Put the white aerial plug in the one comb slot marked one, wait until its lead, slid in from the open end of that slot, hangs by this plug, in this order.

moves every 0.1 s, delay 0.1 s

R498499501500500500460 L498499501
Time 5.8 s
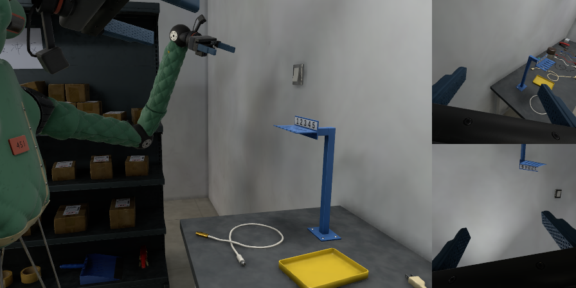C511 R484479372579519558439525575110e413582295 L508473569579531447441513420110e410562637

R499501502500499500460
R501505504499498501460
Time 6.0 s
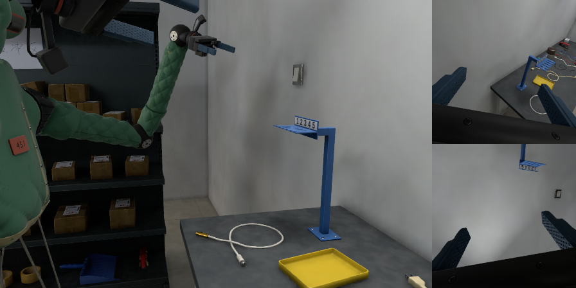C511 R484480372579519558439525575098e413582295 L507473569579531447441513420110e410562637

R503511508497497502460 L499499500
R504518512496495502468
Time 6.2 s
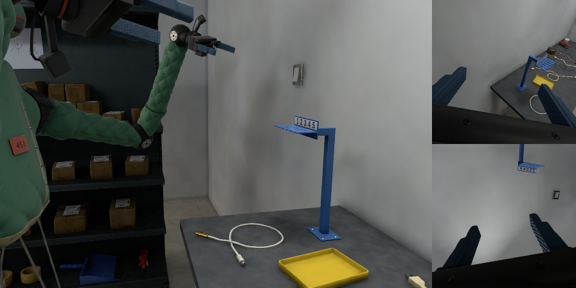C511 R485482374578521559437526573057e413583295 L507473569579531447441513420110e410562637

R507527516495493503500
R509535520493491505500
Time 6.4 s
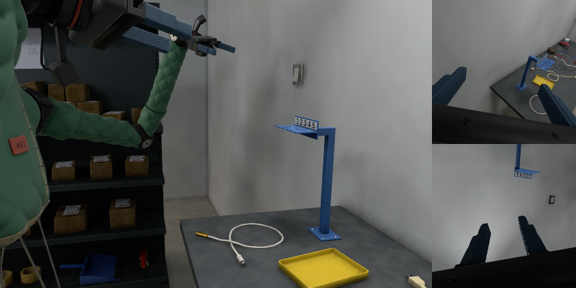C511 R487488377574525562433527569044e413585297 L507473569579531447441513420110e410562637

R511540523492489506500
R512545526491488506500
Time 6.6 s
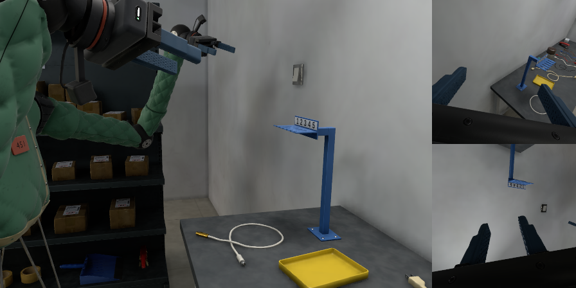C511 R489497382567532566426528561044e412587297 L508473569579531447441513420110e410562637

R512547527491487506500
R512548528491487507500
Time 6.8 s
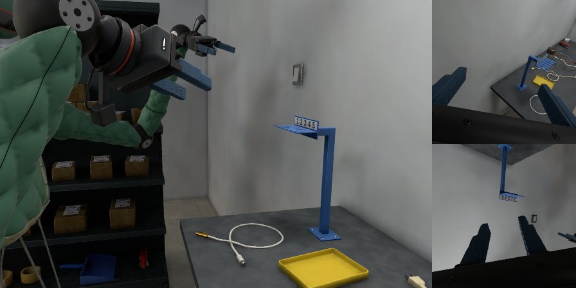C511 R492507388559540570419528552044e411589298 L508473569579531447441513420110e410562637

R512548527490487507500e505500502
R513549527490487507500
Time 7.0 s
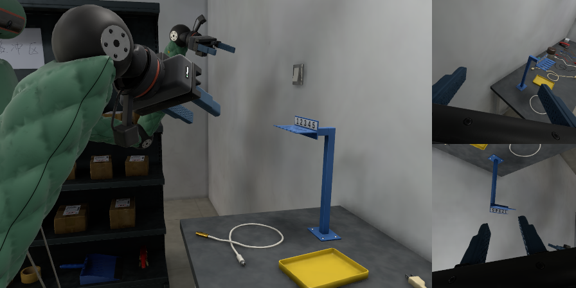C511 R495518394550548572413527542044e411589298 L507473569579531447441513420110e410562637

R513548526491487506500
R512547526490487506500
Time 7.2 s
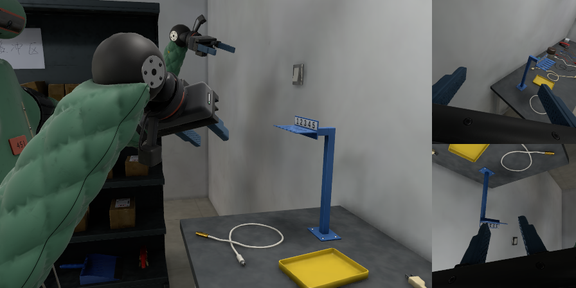C511 R499529399541555573409525532044e413589299 L508473569579531447441513420110e410562637

R512548526490487507500e520498509
R512548526490487507500e524502514
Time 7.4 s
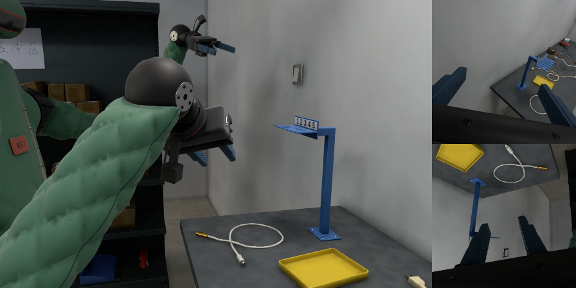C511 R502540405530562572405522521044e416588300 L507473569579531447441513420110e410562637

R512547525491487506500e525505517
R513546524491488506500e526507520
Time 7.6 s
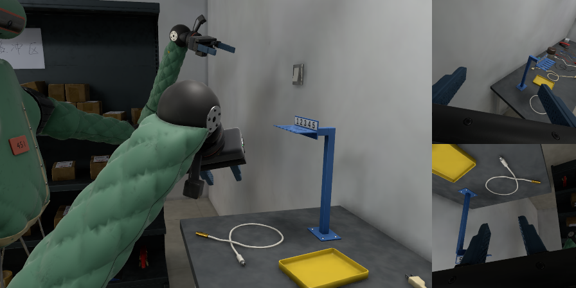C511 R504550411520568570402519510044e421589303 L508473569579531447441513420110e410562637

R513547524490488507500e528509524
R512547525490487507500e530510527
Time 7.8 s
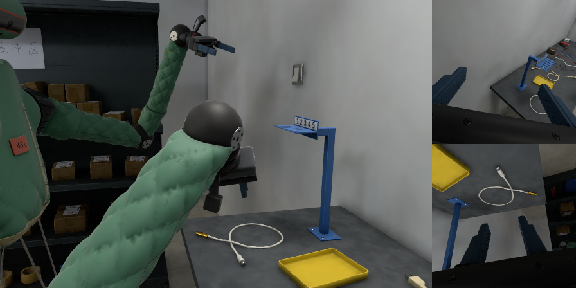C511 R508561416510574567401514500044e426590307 L508473569579531447441513420110e410562637

R512545524491487506500e528511528
R511541521492489505500e525510527
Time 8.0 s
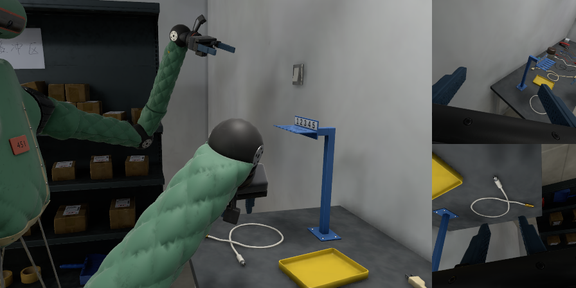C511 R510571421500578562401508489044e432592313 L508473569579531447441513420110e410562637

R509533517493491504500e522508524
R507528514494492504500e519507521
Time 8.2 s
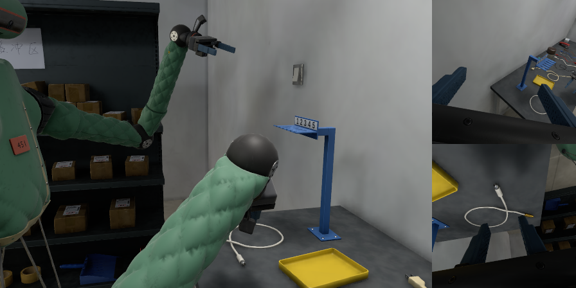C511 R513579425492581558402504481044e436594317 L508473569579531447441513420110e410562637

R505519510496495503500e514505517
R503512506497497501500e510504513
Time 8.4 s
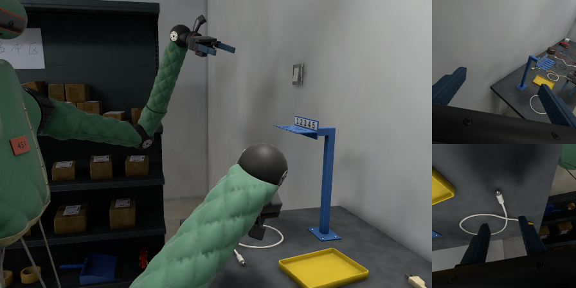C511 R514584428488583554403501477044e439595320 L508473570579531447441513420110e410562637

R501506503498498500500
hold
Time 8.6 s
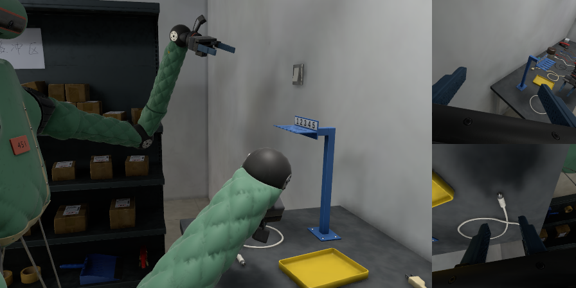C511 R515586429487584553403500475044e440595322 L507473570579531447441513420110e410562637

hold
hold
hold
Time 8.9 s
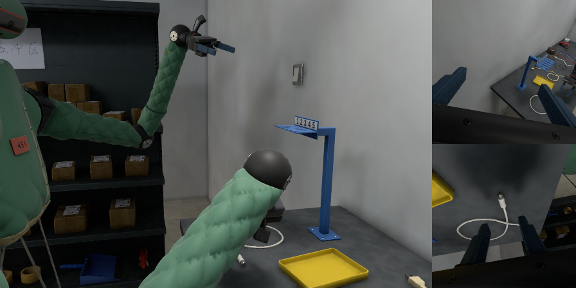C511 R515586429487584553403500475044e440595322 L507473570579531447441513420110e410562637

hold
R499497498
hold
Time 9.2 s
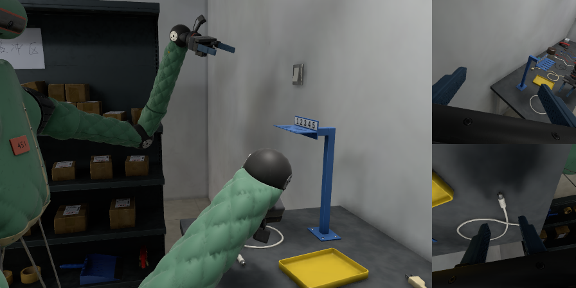C511 R515585428487584553403500475044e440595322 L507473570579531447441513420110e410562637

hold
hold
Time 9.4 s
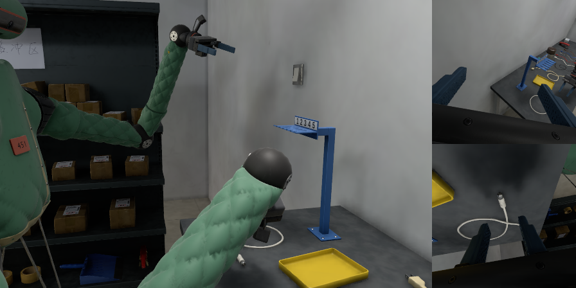C511 R515585428487584553403500475044e440595321 L507473570579531446441513420110e410562637

R499501501500500500492
R498505503
R497513505
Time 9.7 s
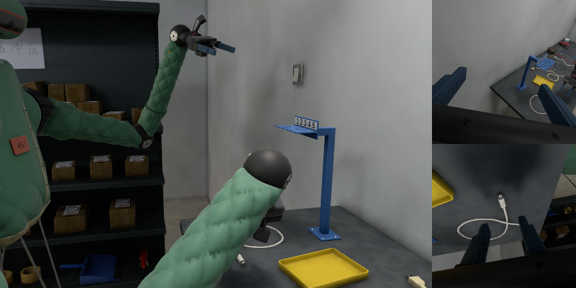C511 R515586429487584553403500475037e440596322 L507473570579531446441513420110e410562637

R497519507
R497523508
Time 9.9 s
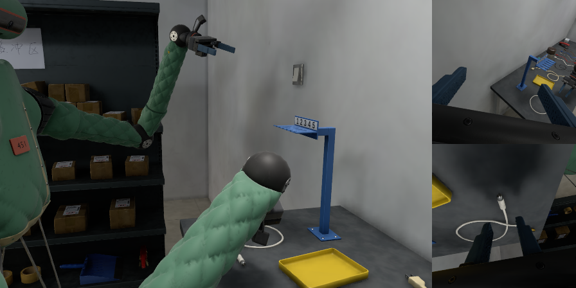C511 R514589430487584553403500475036e439597322 L507473570579531446441513420110e410562637

R497524508
R497521507
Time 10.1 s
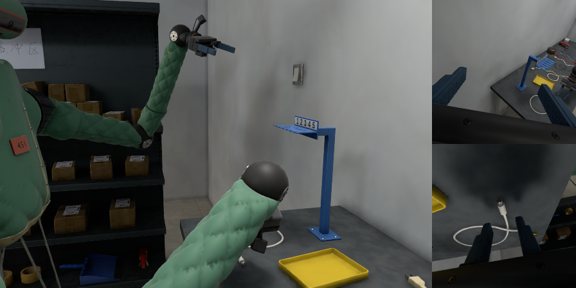C511 R514595432486584553403500475036e437599323 L507473570579531446441513420110e410562637

R498514505
R498509503
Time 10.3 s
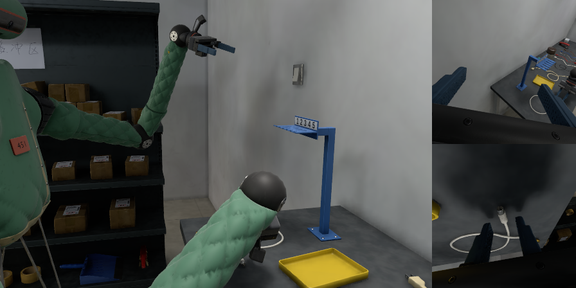C511 R513599433486584553403500475036e436601323 L507473570579531446441513420110e410562637

R499505501
R499502500
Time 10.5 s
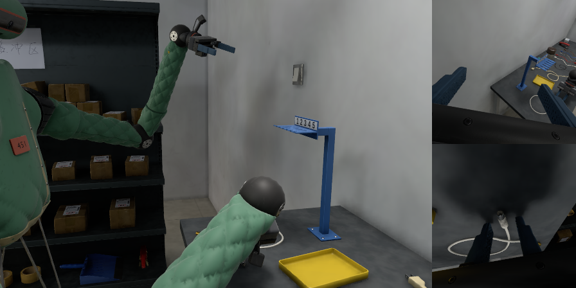C511 R513601434487584553403500475036e436601323 L507473570579531446441513420110e410562637

hold
hold
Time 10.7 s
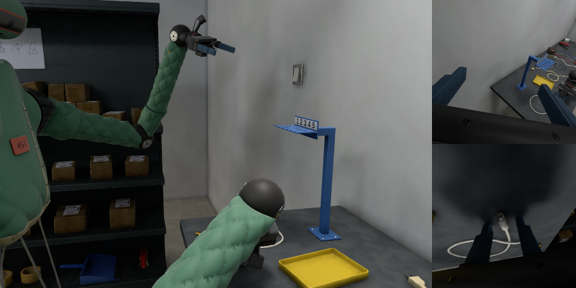C511 R513602434487584553403500475036e436601323 L507473570579531446441513420110e410562637

hold
R499499500
R499500500
hold
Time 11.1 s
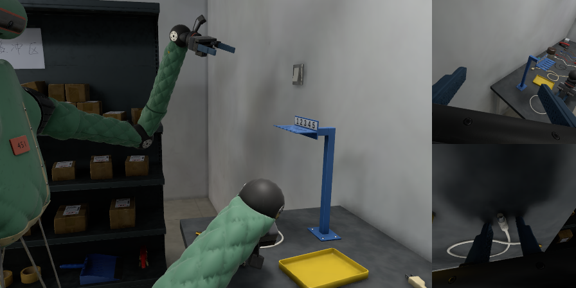C511 R513602434487584553403500475036e436602324 L507473570579531446441513420110e410562637

hold
hold
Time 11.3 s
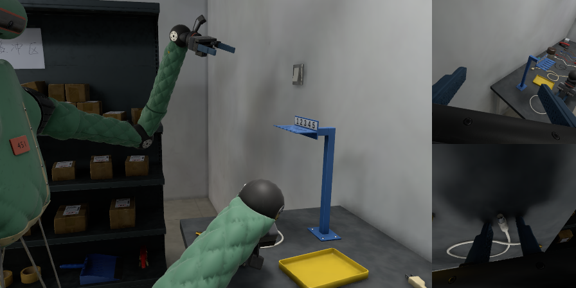C511 R513602434487584553403500475036e436602324 L507473570579531446441513420110e410562637

R500499499500501500464
hold
R499499499500500500500
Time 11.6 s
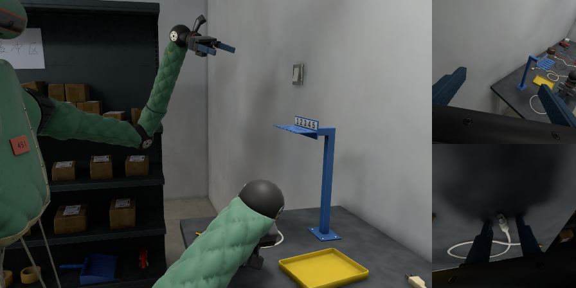C511 R513602434487584553403500476023e436602324 L507473570579531446441513420110e410562637

hold
hold
